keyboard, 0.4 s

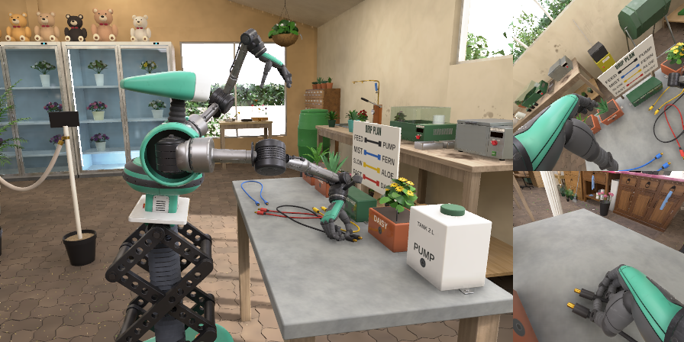R 282 477 1107, 36 86 -35, -82 12 -56, 0, tips 18 35 107, 19 54 108, 6 43 74, -10 40 66, -22 39 60. L 80 -38 1542, 0 100 0, -99 0 -14, 96, tips 15 12 123, 21 -106 124, 4 -106 125, -13 -107 122, -28 -104 102. Base. Camera 1324, 0 21 98, 100 2 0

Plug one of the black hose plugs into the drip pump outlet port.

R> w1 thumb 4 21 -16 index 4 -17 -14 middle 0 0 -5 ring 0 0 -4 little 1 0 -4
